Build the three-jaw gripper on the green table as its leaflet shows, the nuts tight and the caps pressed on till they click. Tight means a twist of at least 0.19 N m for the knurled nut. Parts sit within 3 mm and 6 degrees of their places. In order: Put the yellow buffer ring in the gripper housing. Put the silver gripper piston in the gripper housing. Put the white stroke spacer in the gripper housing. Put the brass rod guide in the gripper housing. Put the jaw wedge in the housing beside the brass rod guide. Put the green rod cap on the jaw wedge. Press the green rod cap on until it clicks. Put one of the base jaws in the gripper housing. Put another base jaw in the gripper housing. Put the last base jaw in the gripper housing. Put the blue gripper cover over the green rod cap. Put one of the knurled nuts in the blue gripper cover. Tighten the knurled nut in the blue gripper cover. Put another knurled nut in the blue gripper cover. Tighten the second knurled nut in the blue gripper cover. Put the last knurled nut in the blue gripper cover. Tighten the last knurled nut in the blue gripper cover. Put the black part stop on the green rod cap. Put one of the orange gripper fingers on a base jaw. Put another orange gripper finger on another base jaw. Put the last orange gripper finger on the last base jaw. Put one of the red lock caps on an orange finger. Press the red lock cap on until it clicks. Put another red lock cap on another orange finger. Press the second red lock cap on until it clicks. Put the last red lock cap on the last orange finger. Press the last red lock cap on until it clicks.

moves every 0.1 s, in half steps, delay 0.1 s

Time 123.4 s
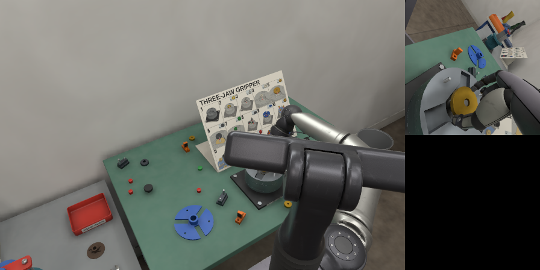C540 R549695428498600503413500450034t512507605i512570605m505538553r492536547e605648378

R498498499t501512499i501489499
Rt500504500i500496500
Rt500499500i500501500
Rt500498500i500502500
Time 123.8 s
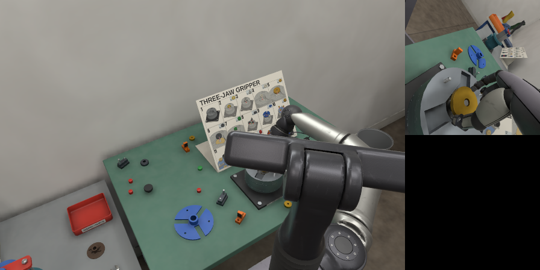C540 R549695429498600503413500451035t512507605i512570605m505538553r492536547e605648378

Rt500497500i500503500
Rt500494500i500506500m500500501r500500501
Rt500493500i500508500m500499505r500499504
Rm500500505
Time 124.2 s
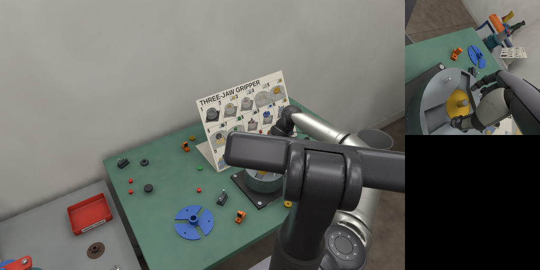C540 R549695428498600503413500451042t512502605i512575605m505538553r492536548e605648378

Rm500500505r500499505
Rm500500505r500499505
hold
R500492497
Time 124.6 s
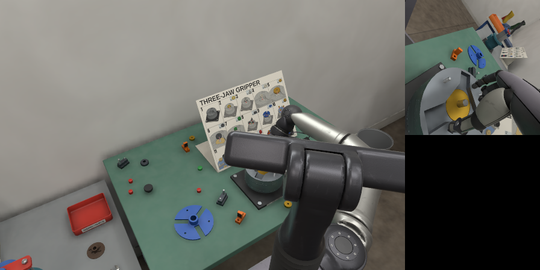C540 R549695429498600503413500451048t512498605i512580605m505537560r492534554e605648378

R500484497m500500501r500500501
R498474499498500499500m500500501
R498466499497500497500
R498464499495500496500
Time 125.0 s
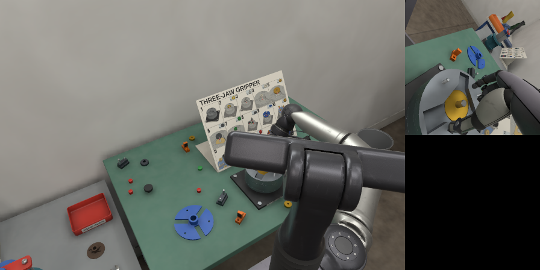C540 R549692428498600502413500450048t512498605i512580605m505537562r492534555e605647378

R498466499495500496500
hold
R498488499
hold
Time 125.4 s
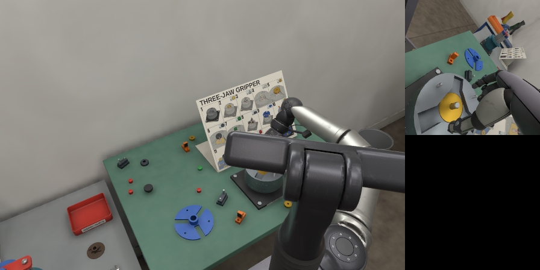C540 R549688428500600500413500450048t512498605i512580605m505537562r492534555e603646378

hold
hold
R490488499500506500500
R479480503500512500500t500504500i500496500
R464474509500522500500t500511500i500490500
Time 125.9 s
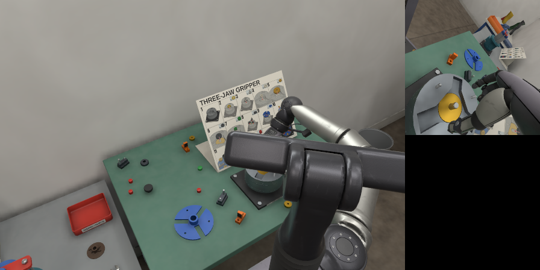C540 R548687429500600500412500452047t512498605i512580605m505537562r492534555e603646379

R450476513500530500500t500504501i500495501
R443478515500536500500t500501500i500498500
R440482515500536500500t500502500i500497500
R443486515500536500500t500501499i500498499
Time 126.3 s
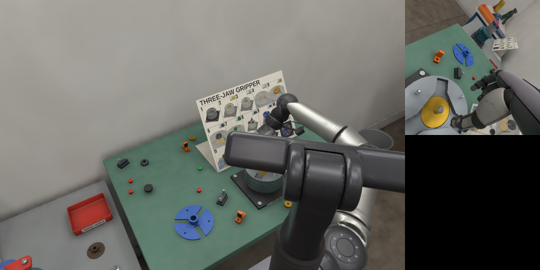C540 R541683431500600500406500467039t512504605i512573606m505537562r492534555e601644380

R448492512502532501500t500501500i500497500
R458500509502526501500t500502500
R471506507502518501500t500501500i500498500
R485508503t501507500i501493500m500500499r500500499
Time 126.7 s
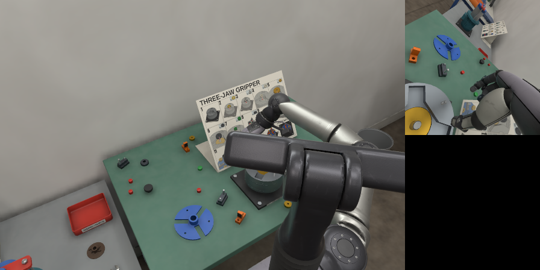C540 R533682433500600500401500484034t512506605i512570605m505537562r492534555e599643381

Rt501500500i501500500m500499500r500500501
Rt501505500i501495500r500500499
Rt500500499i500503500m500500501r500500501
R498498499
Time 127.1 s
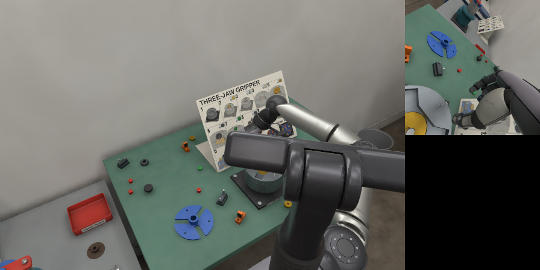C540 R531683434500600500401500487028t513511605i513566605m505536562r492534555e599643381

Rt499499500
B501499503
B504496513
B508492527
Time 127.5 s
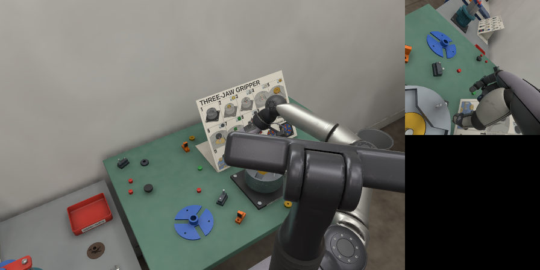C540 R529683434500600500401500485031t512509605i513569605m505537563r492534556e598643383

B512487542
B515483554
B518481563
B520479569
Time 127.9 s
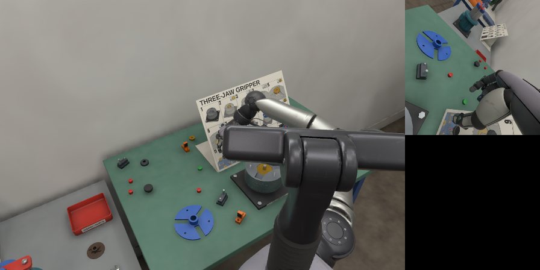C540 R510683440500600500404500471031t512510605i513569605m505537563r492534556e585643400

B521478573
B522478574
B521479572
B519481566
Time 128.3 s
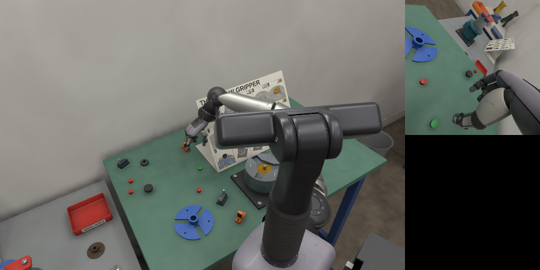C540 R480683444500600500413500451031t512510605i513569605m505537563r492534556e562643420

B516483557
B513486546
B509490533
B505495519
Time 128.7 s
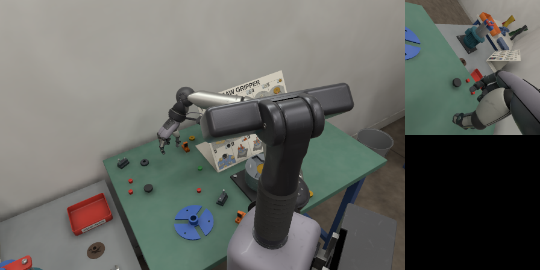C540 R460683442500600500421500439031t512510605i513569605m505537563r492534556e545643431

hold
hold
hold
hold
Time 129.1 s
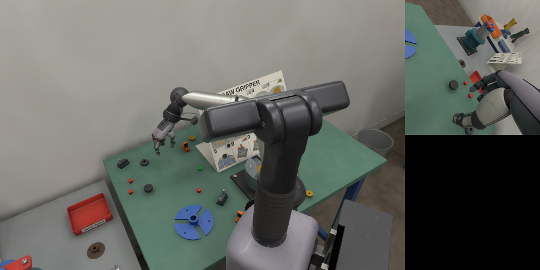C540 R459683441500600500422500438031t512510605i513569605m505537563r492534556e544643431

hold
hold
hold
R491498505500506500500
R478502513500514500500
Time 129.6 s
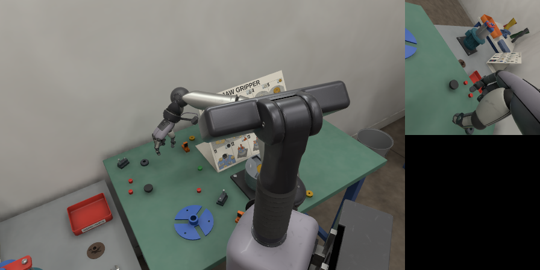C540 R459683442500600500422500438031t512510605i513569605m505537563r492534556e544643431

R461518525500524500500
R449534533500534500500
R441546539500540500500
R437552541500542500500
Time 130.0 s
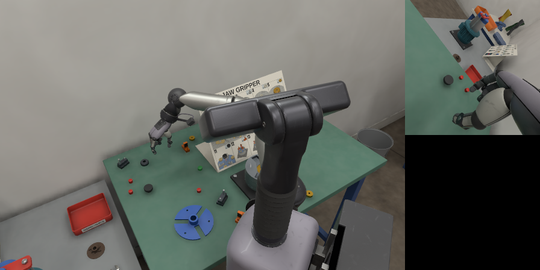C540 R453686446500600500414500450031t512510605i513569605m505537563r492534556e538643431

R436556543503542500500
R436558543503542500500
R436560543502542501500
R436560543502542501500
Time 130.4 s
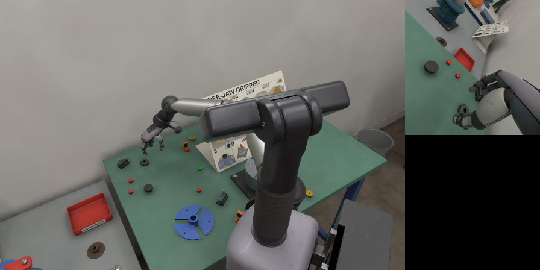C540 R442696453501600500404501471031t512510605i513569605m505537563r492534556e528645430

R438560539502540501500
R445556535502536501500
R460550526502528501500
R473540517502518501500
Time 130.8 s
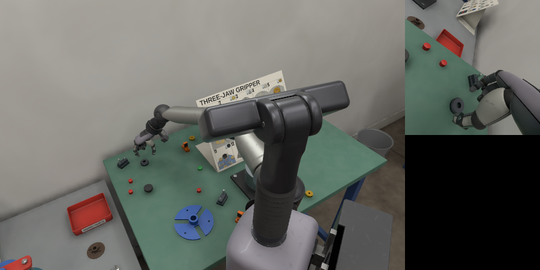C540 R432706460500600499400500493031t512510605i513569605m505537563r492534556e517650426

R485526508502510501500
hold
hold
hold
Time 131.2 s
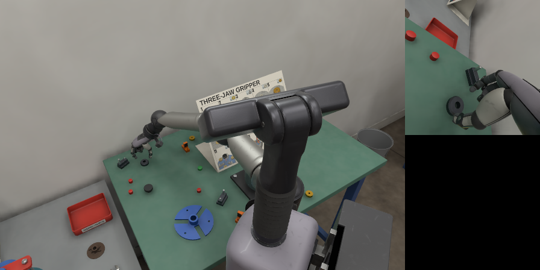C540 R429711462500600500400500499031t512510605i513569605m505537563r492534556e514652425

hold
R504508498
R504520498
R504528498
R501528498
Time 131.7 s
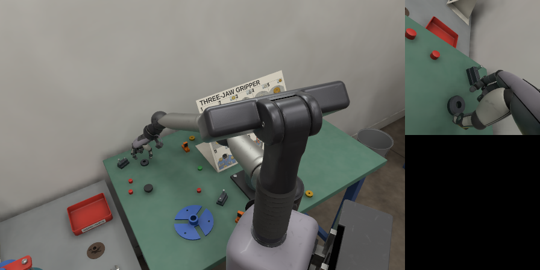C540 R430713462500600500400500499031t512510605i513569605m505537563r492534556e514653425

R501526498501500498500
R501520498
R501516496
R501510496
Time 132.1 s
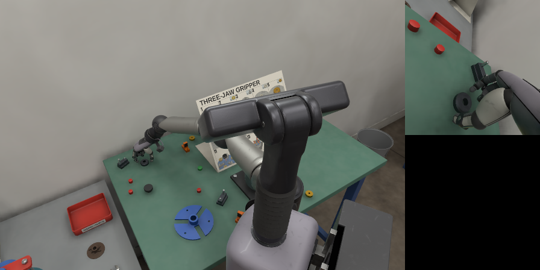C540 R430717462500600500400500499031t512510605i513569605m505537563r492534556e513656425

R500506497
hold
hold
Rt500505500i499496500
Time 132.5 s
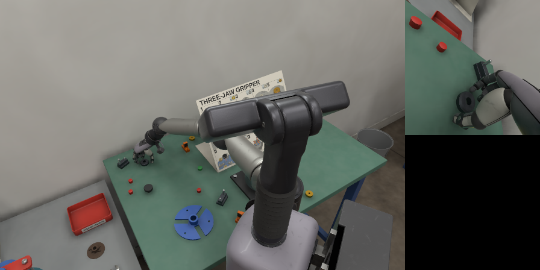C540 R430718462500600500400500499030t512510605i513569605m505537563r492534556e512656424

Ri499495500
Rt500505500i500495500
Rt500504500i500495500
Rt500504500i500494500
